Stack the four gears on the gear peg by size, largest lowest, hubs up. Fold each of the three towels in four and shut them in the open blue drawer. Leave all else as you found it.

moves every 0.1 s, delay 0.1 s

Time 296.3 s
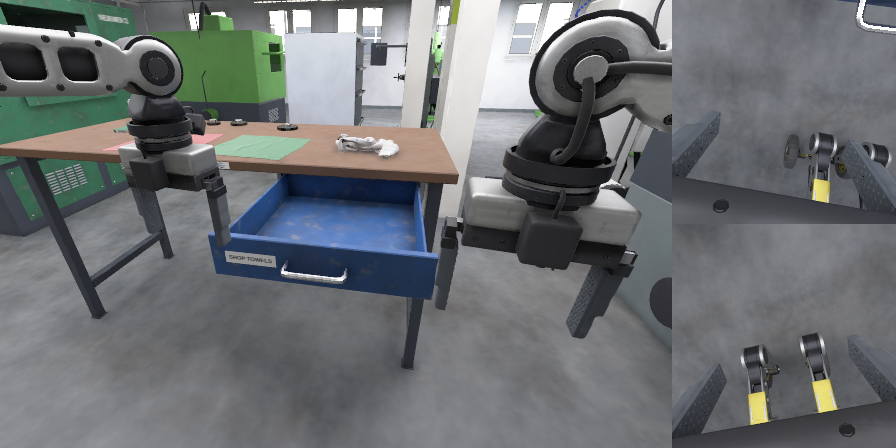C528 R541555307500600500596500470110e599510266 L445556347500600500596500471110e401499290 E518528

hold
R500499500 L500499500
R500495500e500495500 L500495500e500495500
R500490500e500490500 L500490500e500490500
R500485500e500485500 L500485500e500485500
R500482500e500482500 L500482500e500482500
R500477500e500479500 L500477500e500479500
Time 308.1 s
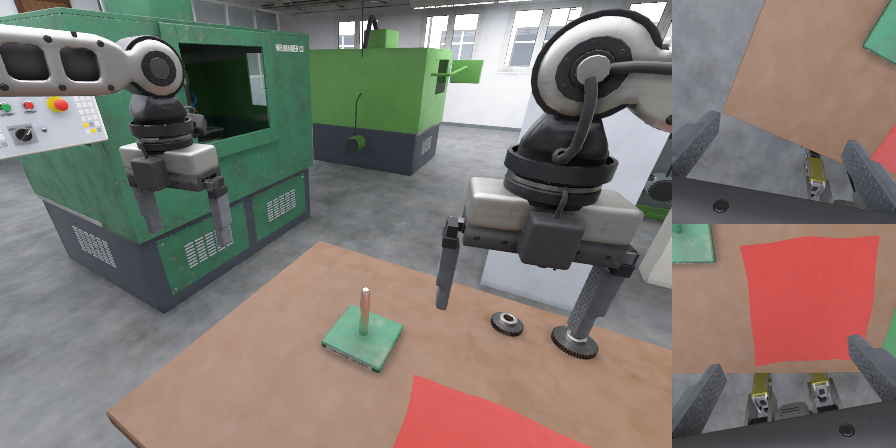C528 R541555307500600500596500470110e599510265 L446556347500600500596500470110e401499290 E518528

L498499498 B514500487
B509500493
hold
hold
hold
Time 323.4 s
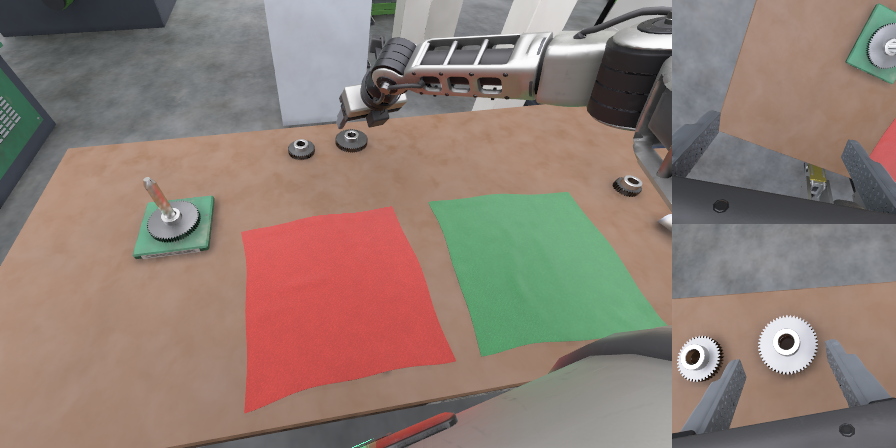C552 R510599399480580557594500533073e573535322 L384546295500600500594500533110e383490223 E481552

hold
R499504502
R498509504500500500492
R497515507
R497519511500500500493
R496521512
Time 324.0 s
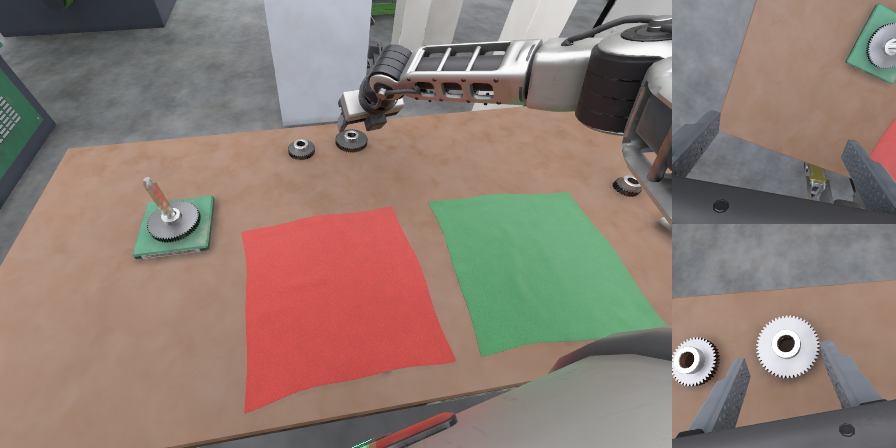C552 R509603401480580557594500533065e571537323 L384546295500600500594500533110e383490223 E481552

R496520512500500500495
R496517510
R497512508
R498508505
R499504504
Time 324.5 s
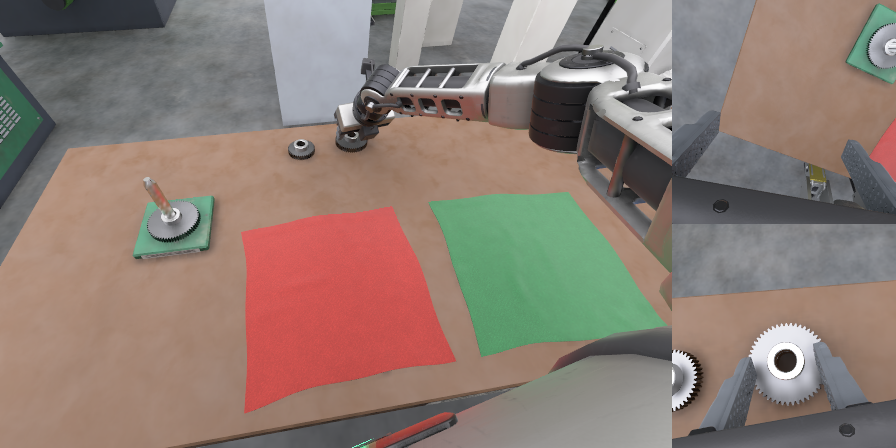C552 R507613407480580556594500533053e561543324 L384546295500600500594500533110e383490223 E481552

R500502502
hold
hold
R500500500500500500460
R500500500500500500460
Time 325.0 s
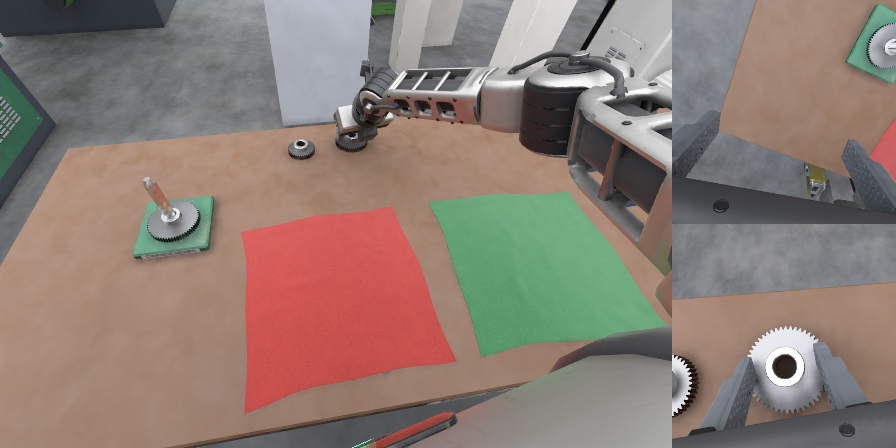C552 R507614408480580556594500533053e560544324 L384546295500600500594500533110e383490223 E481552

R500500500500500500467
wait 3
R498493499
R495486497500499500500
R487476492501497500500
R478470483501496500500
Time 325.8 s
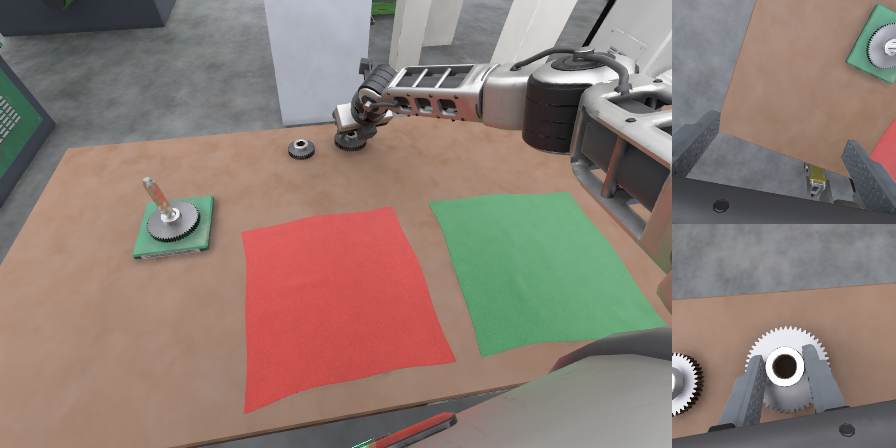C553 R506612407480580556594500534034e560543324 L384546295500600500594500533110e383490223 E481552

R466470474500494500500
R456472467500492500500
R450474463500491500500e489484504
R447476460500491501500e484485504
R446478459500491501500
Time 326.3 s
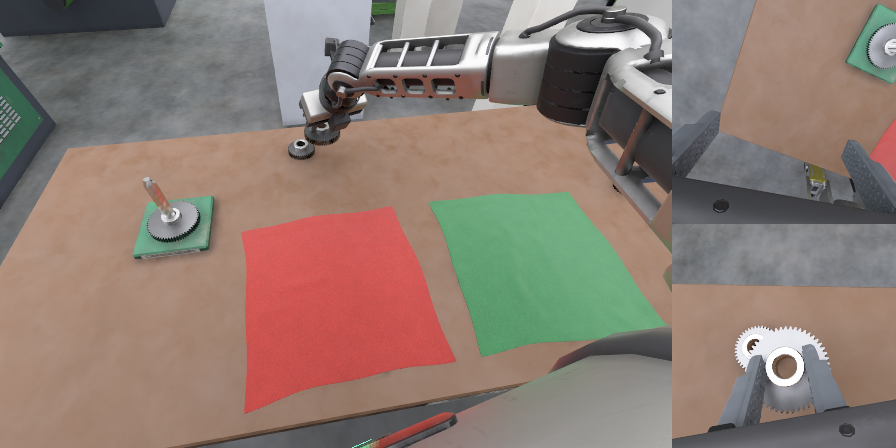C553 R487597393473580553589500545034e560534325 L384546295500600500594500533110e383490223 E481552

R446478459501490500500
R446478459501490500500
R446478459500490500500
R446478459500490500500
R446479459500491501500
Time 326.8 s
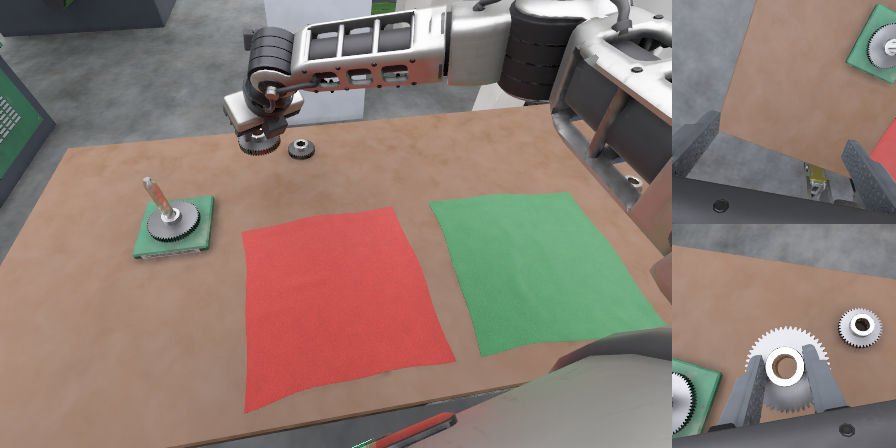C552 R459586370464580548580500560034e547529326 L384546295500600500594500533110e383490223 E481552

R446483458500491501500
R447488459500491500500
R452493463500491500500
R459497468500493501500
R471500477500495501500
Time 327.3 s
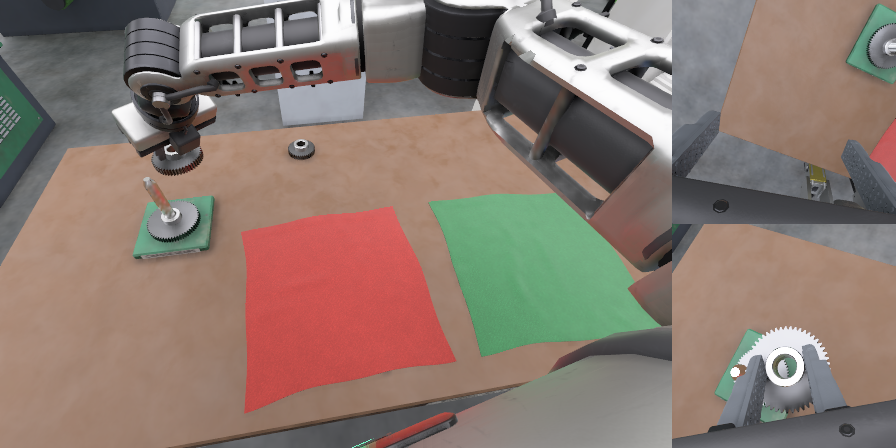C552 R431579348457580541569500573034e526526322 L384546295500600500594500533110e383490223 E481552

R482500485500497500500
R492500494500498500500
hold
R500499500
hold
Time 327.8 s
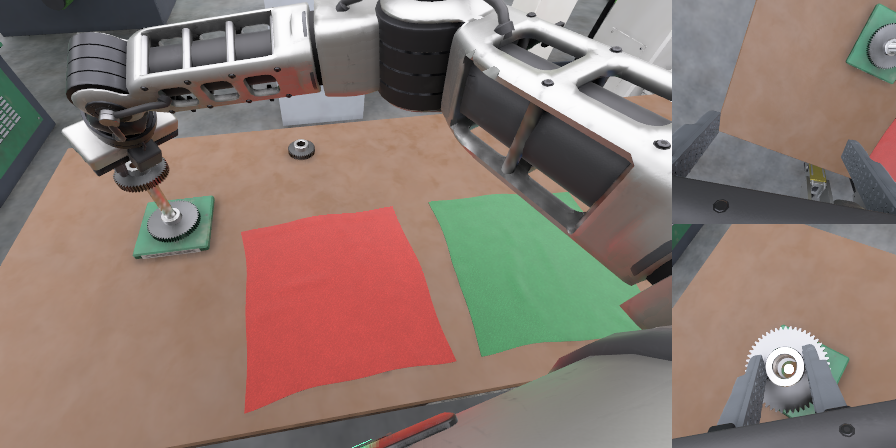C552 R421579341454580538565500576034e518527318 L384546295500600500594500533110e383490223 E481552

hold
R501501500
R501503500
R501507499
R500510499
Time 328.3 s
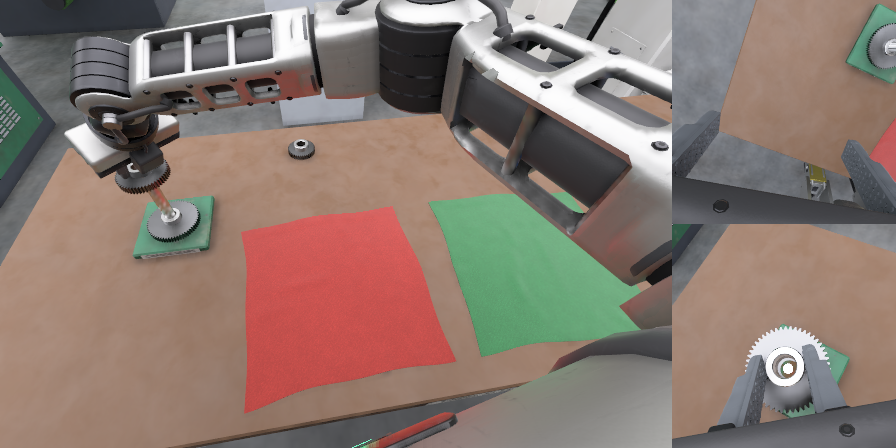C552 R422581341454580538565500576034e518527318 L384546295500600500594500533110e383490223 E481552

R500515499
R500519500
R500524500
R500527500
R501528499
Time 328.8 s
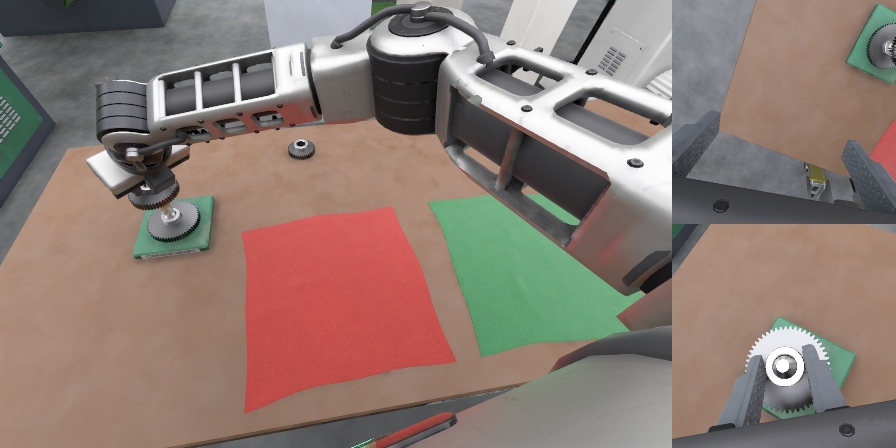C552 R421592341454580538565500576034e517532318 L384546295500600500594500533110e383490223 E481552

R501526499
R501520499
R500514500
R500508500
R500504499
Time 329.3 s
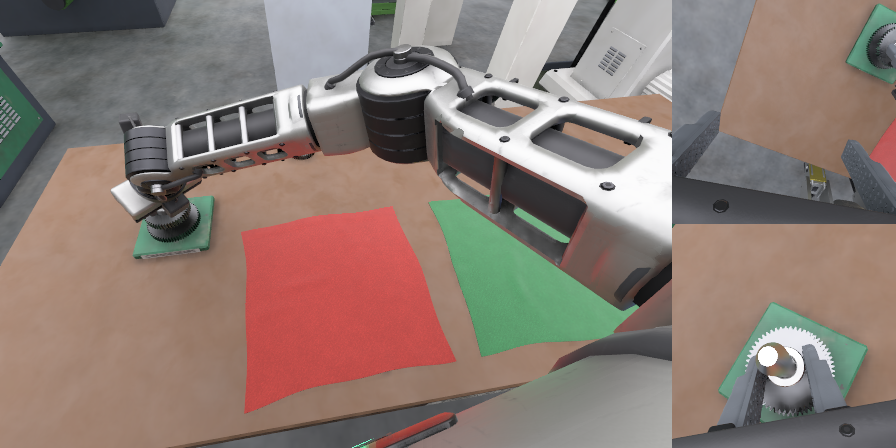C552 R421603341454580538565500576034e516539316 L384546295500600500594500533110e383490223 E481552

R500501499
R500500500501500500524
hold
hold
hold
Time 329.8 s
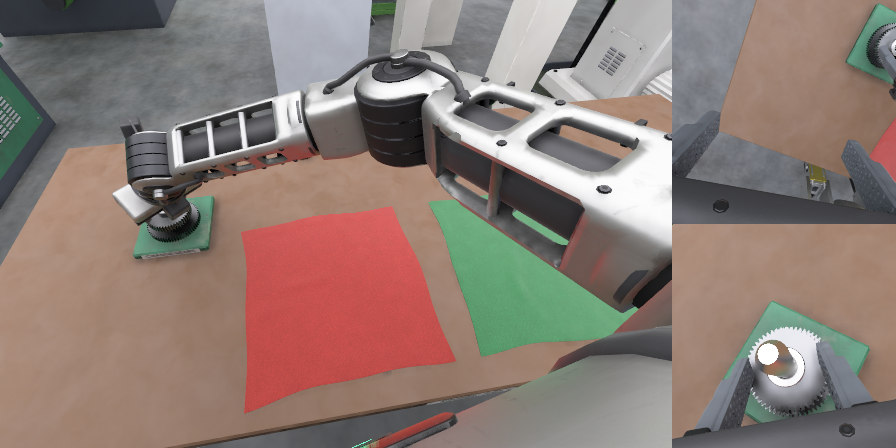C552 R421604341454580539565500576058e516540316 L384546295500600500594500533110e383490223 E481552

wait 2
R500493500
R500483500
R500468500
R500456500
R502446502
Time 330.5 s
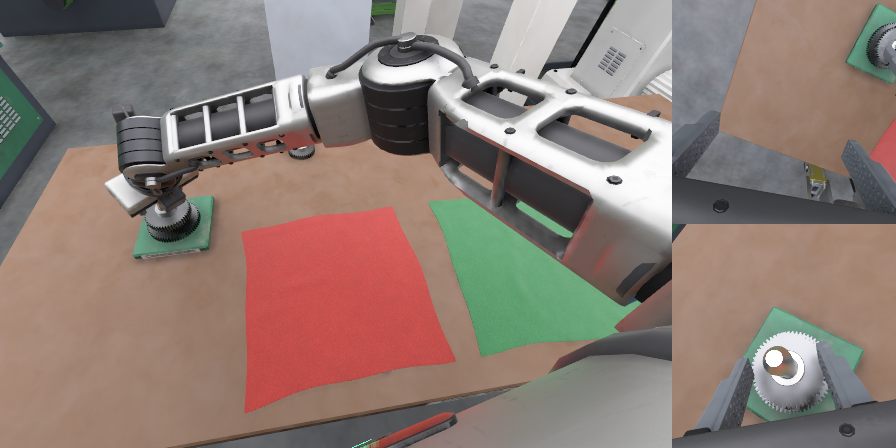C552 R421597341454580539565500576058e517536317 L384546295500600500594500533110e383490223 E481552

R505442504499501500503
R513449510
R523461518500502500500
R535477529500503500500
R544488537500504500505
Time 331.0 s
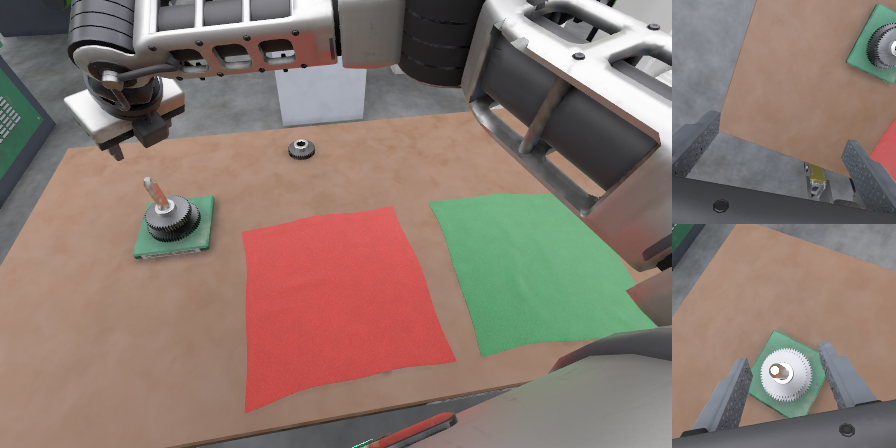C552 R427570346455580540566500575061e524521321 L384546295500600500594500533110e383490223 E481552

R550496541500505500500
R552499542500505500503
R553501543500505500500
R554501544500505500503
R553501543500505500500
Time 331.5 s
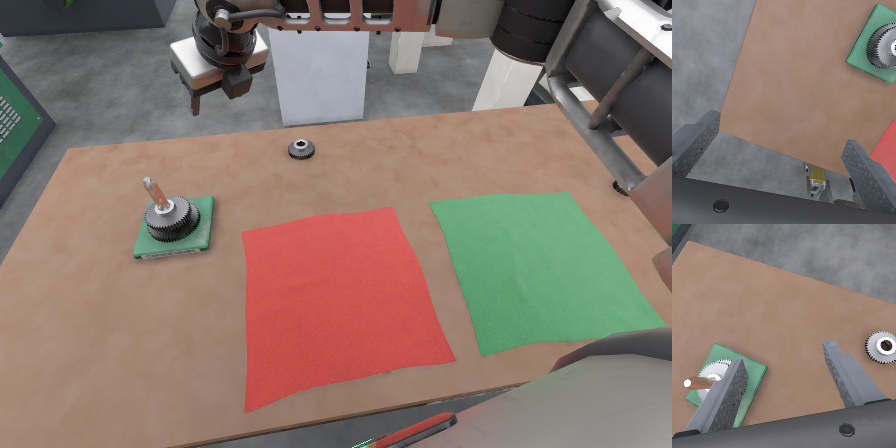C552 R453567367458580543572500569069e546520326 L384546295500600500594500533110e383490223 E481552

R551503541500505499500
R545512536500505499500
R536523530500505500500
R525538520500505500500
R515548512500504500503
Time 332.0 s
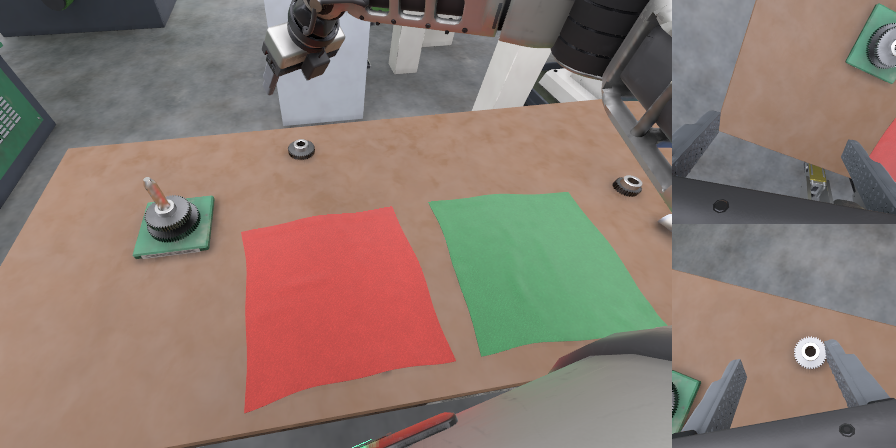C552 R478572388462580547578500563072e561524326 L384546295500600500594500533110e382490223 E481552

R506552505500504500500
R502547502
R500536500500502500500
R500523500500502500500
R500511499
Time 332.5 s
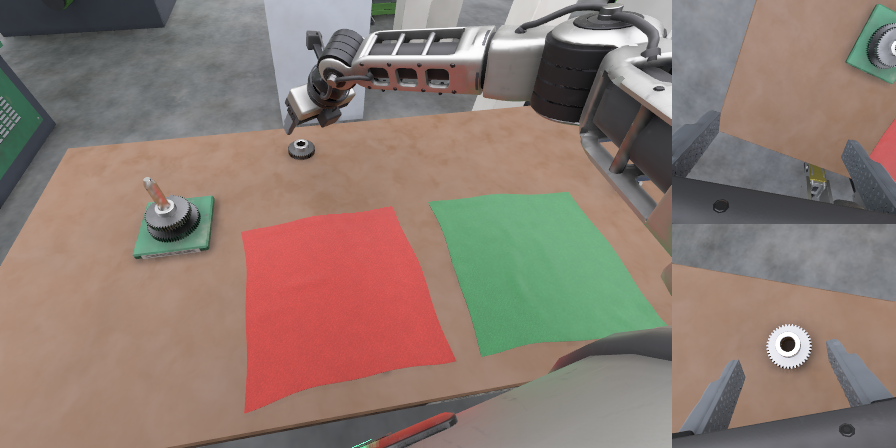C552 R482596391465580549582500558075e559536325 L384546295500600500594500533110e383490223 E481552

hold
R500500500
hold
hold
R499503502
R497508504500500500490
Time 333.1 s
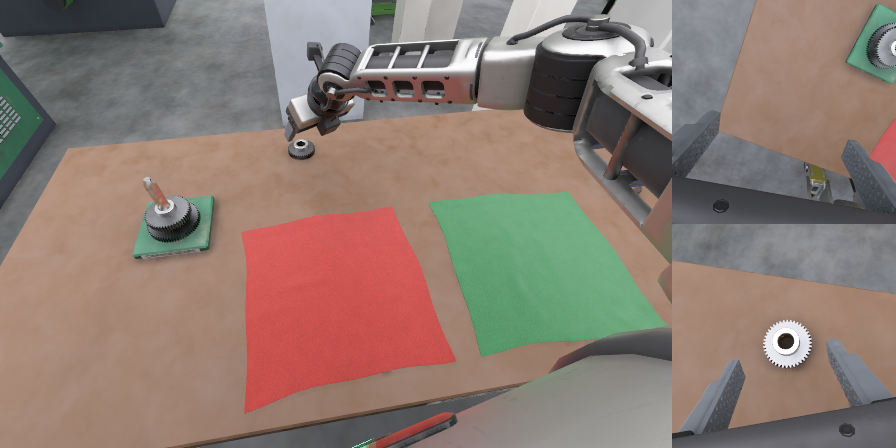C552 R482599391466580549582500557075e559537325 L384546295500600500594500533110e383490223 E481552

R495515506
R494520509500500500488
R493521510
R493520510501500500495
R494516509
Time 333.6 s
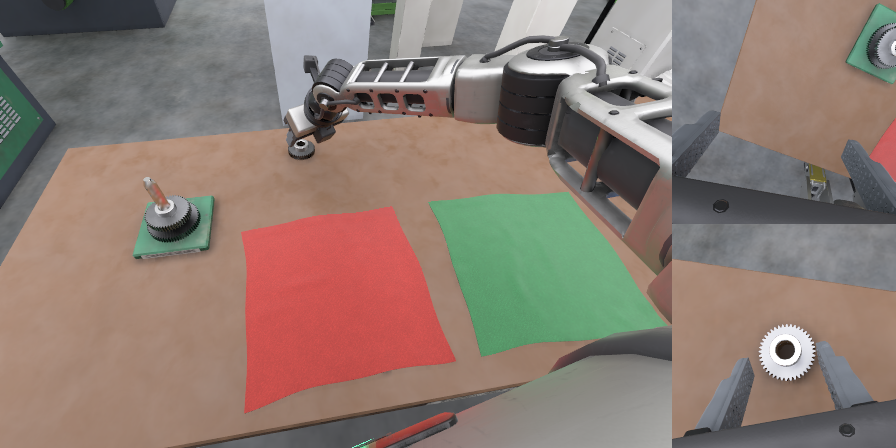C552 R479607395466580549582500557057e552542325 L384546295500600500594500533110e383490223 E481552

R495513508
R497508505
R498505503
hold
hold
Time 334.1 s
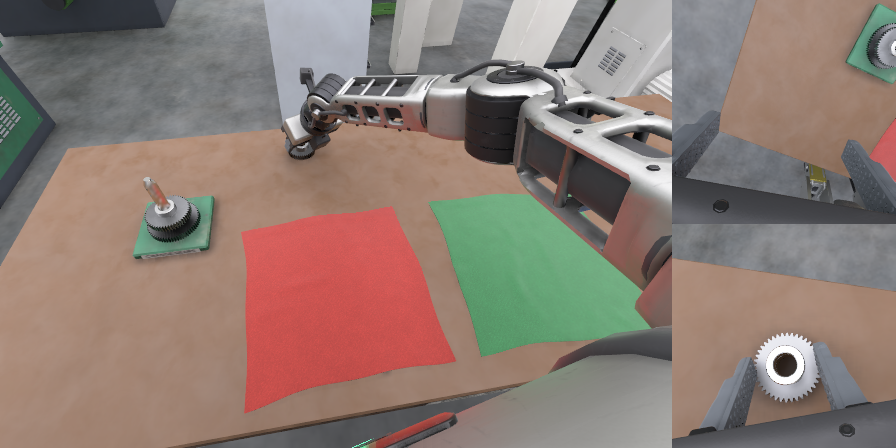C552 R477613398466580550582500557052e545546323 L384546295500600500594500533110e383490223 E481552

R500500500
R500500500500500500460
R500500500500500500460
R500500500500500500467
hold
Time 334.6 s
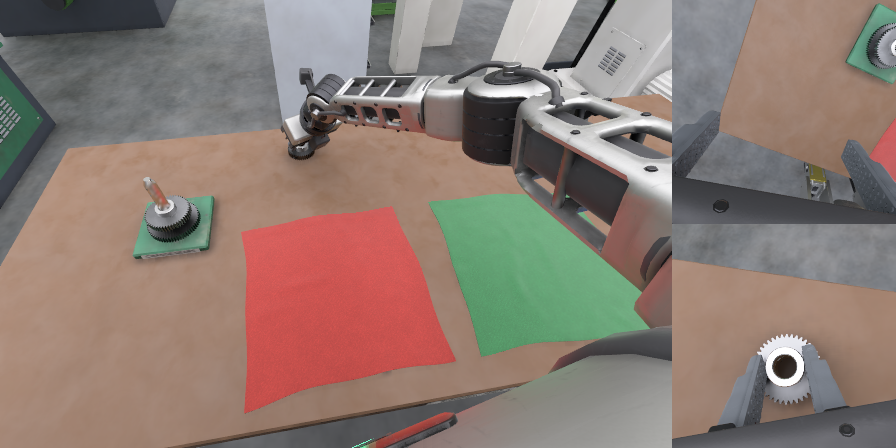C552 R477614399466580550582500557033e544546323 L384546295500600500594500533110e383490223 E481552

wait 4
R499494499
R497487497
R492478493500499500500
R485473485500498500500
R476469476500497500500
R469468468500496500500
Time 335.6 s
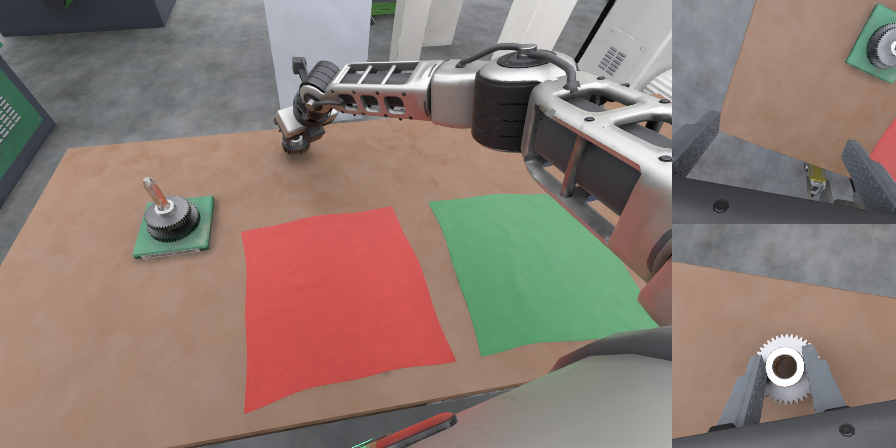C552 R473606395465580549581500558033e546542324 L384546295500600500594500533110e383490223 E481552

R463470463500494500500
R459472460500494500500
R458473458500494500500
R458473457500494501500
R458475458500494501500
